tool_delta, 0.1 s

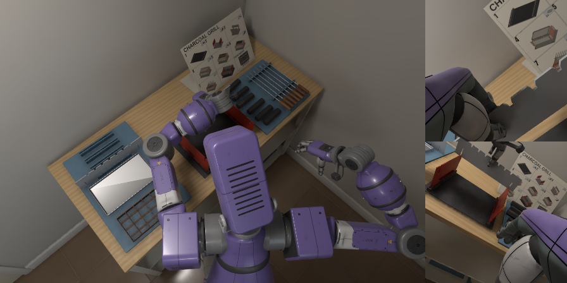R 381 970 418, 0 100 0, -62 0 79, 96, tips 15 -12 123, 21 106 124, 4 106 125, -13 107 122. L -32 1042 705, -10 99 3, 65 9 -76, 0, tips 14 -38 124, 21 -50 125, 8 -50 125, -10 -43 56. Base. Camera 1222, 1 89 46, 100 -1 0

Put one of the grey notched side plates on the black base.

R500499500 L500500498500500500500t502475489i499512494m497510494r500500500 B500500500
